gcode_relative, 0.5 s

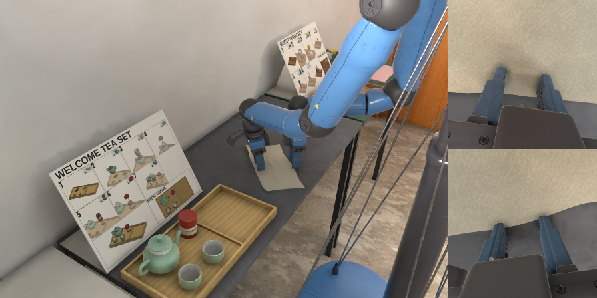R 358 -76 14, -2 -2 -100, 66 -75 0, 40. L 455 9 16, -14 -13 -98, -66 75 0, 40. Base. Camera -122 1116 863, 47 -70 -54, -83 -55 1

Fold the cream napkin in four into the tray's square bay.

T1 G91 G1 X-0.3 Y-0.5 Z-0.5 A0.1 B-0.1 C-0.1 S18.2
T2 G91 G1 X-0.1 Y0.2 Z0.9 A0.0 B-0.1 C0.0 S20.7
